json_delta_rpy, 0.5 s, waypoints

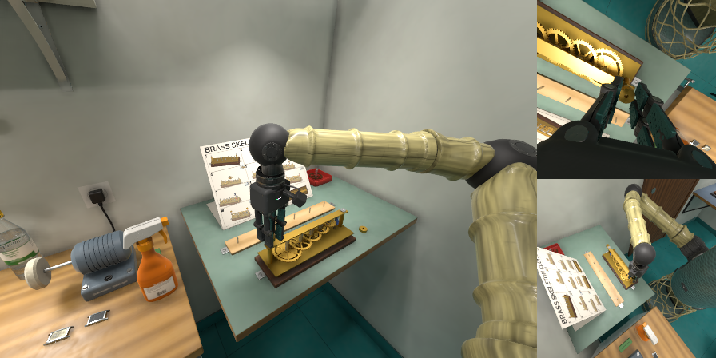R 530 -137 984, -1 0 -100, -48 88 0, 23. Base. Camera 138 -25 1349, 86 -24 -46, -27 -96 0

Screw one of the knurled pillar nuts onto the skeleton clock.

{"arm": {"position": {"x": 0.1, "y": -0.3, "z": -4.2}, "rotation": {"roll": 0.0, "pitch": 0.0, "yaw": -0.1}, "grip": 0.14}, "base": {"forward": 0.1, "left": 0.0, "turn_left": 0.0}}
